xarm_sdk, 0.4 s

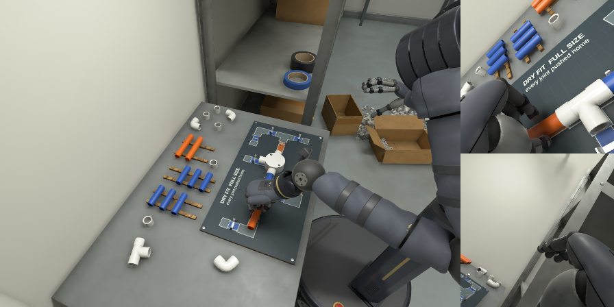R 259 -102 152, 61 61 -50, 36 35 86, 96, tips 15 -12 123, 21 106 124, 4 106 125, -13 107 122, -28 104 102. L 244 408 30, -3 5 -100, -86 -51 0, 6, tips 15 -32 124, 16 -61 125, 6 -45 62, -10 -43 56, -22 -42 51. Camera -36 718 700, 54 -41 -73, -61 -79 -1
right.set_servo_cartesian([258.7, -102.0, 151.5, 120.2, 0.0, 134.8])
right.set_gripper_position(850)
right.move_thumb(15.0, -12.1, 123.1)
right.move_index(21.1, 105.7, 124.2)
right.move_middle(4.0, 106.4, 125.3)
right.move_ring(-12.5, 106.7, 121.6)
right.move_little(-28.1, 104.4, 102.2)
left.set_servo_cartesian([243.7, 408.2, 30.0, -180.0, 3.7, -59.0])
left.set_gripper_position(54)
left.move_thumb(14.8, -32.1, 124.3)
left.move_index(15.7, -61.4, 125.4)
left.move_middle(6.4, -45.0, 62.3)
left.move_ring(-10.4, -42.5, 55.8)
left.move_little(-22.0, -42.0, 50.8)

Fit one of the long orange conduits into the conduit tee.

right.set_servo_cartesian([258.7, -101.8, 151.6, 120.2, 0.1, 134.6])
right.move_thumb(14.9, -12.0, 123.1)
right.move_index(21.1, 105.6, 124.3)
right.move_middle(3.9, 106.3, 125.3)
right.move_ring(-12.6, 106.7, 121.6)
right.move_little(-28.2, 104.3, 102.2)
left.set_servo_cartesian([252.2, 394.7, 29.5, -179.9, 2.3, -59.0])
left.set_gripper_position(0)
left.move_thumb(16.8, -50.0, 118.6)
left.move_index(18.4, -44.1, 119.0)
left.move_middle(6.4, -45.0, 62.2)
left.move_ring(-10.7, -42.8, 55.5)
left.move_little(-21.6, -41.9, 50.8)
